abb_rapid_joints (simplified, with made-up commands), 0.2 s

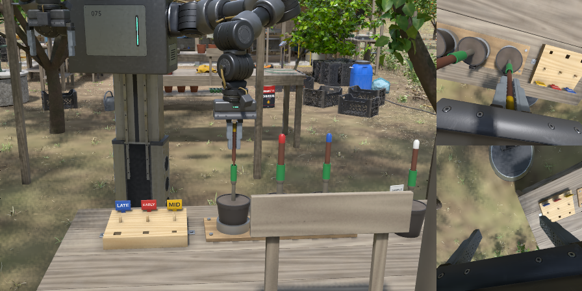R joints 145 15 -119 130 -47 34 -156, 370 -115 487, 0 0 -100, 0 100 0, 110. L joints 106 54 -125 99 -67 6 -35, 498 443 256, 0 0 -100, 21 -98 0, 11. Torso joints 893. Base. Camera 1736 555 588, -96 -12 -26, -13 99 0
T_ROB_R: MoveAbsJ [145.1,15.3,-118.7,129.8,-46.6,33.6,-155.9], v10, fine, tool0;
T_ROB_R: g_MoveTo 110.0;
T_ROB_L: MoveAbsJ [106.4,54.2,-125.5,98.6,-66.6,6.1,-34.9], v10, fine, tool0;
T_ROB_L: g_MoveTo 10.5;
Set_torso [893.3];
Set_base [0.0,0.0,0.0];

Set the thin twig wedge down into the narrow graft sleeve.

T_ROB_L: MoveAbsJ [105.5,54.1,-125.5,98.4,-65.9,5.6,-35.0], v40, fine, tool0;
T_ROB_L: g_MoveTo 8.0;
Set_base [-0.2,0.0,0.0];
